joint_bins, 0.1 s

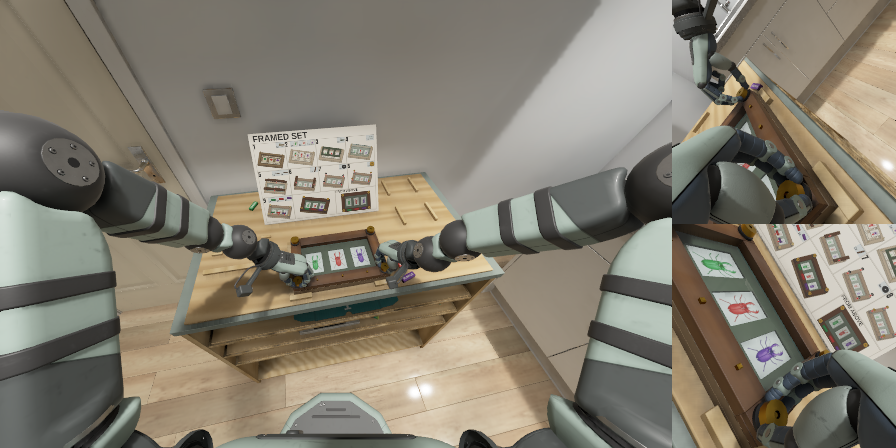R joints 138 21 20 126 10 17 -32, 467 -135 914, -1 0 -100, 90 43 -1, 15, tips 10 25 104, 21 52 105, 5 55 105, -8 36 47. L joints 137 9 2 118 -29 -14 -76, 418 101 914, -2 0 -100, -18 98 1, 12, tips 13 -27 103, 19 -48 104, 6 -55 105, -8 -36 47. Torso joints 717. Base. Head 0 47. Camera 132 1 1450, 68 0 -73, 0 -100 0

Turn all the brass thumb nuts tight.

128 117 133 130 144 137 164 1 128 128 128 128 128 128 128 128 128 128 128 128 124 127 127 118 123 110 114 1 127 129 128 128 128 128 128 127 128 128 128 128 128 128 128 128 128 128
